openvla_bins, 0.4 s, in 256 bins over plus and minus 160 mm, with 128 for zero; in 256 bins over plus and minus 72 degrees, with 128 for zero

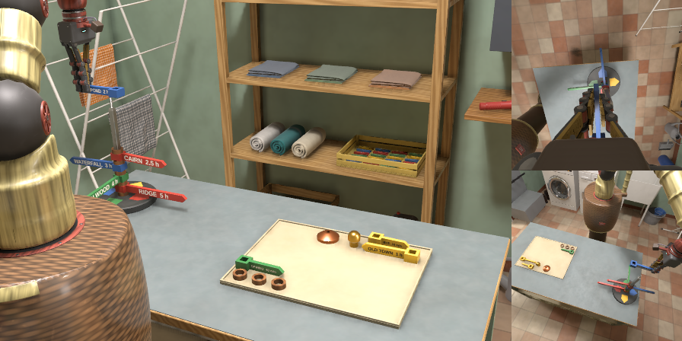R -478 -241 1711, 5 92 38, 48 -36 80, 9. Base. Camera 1619, -4 -92 -39

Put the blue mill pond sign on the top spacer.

92 127 145 127 122 126 0 128 128 128
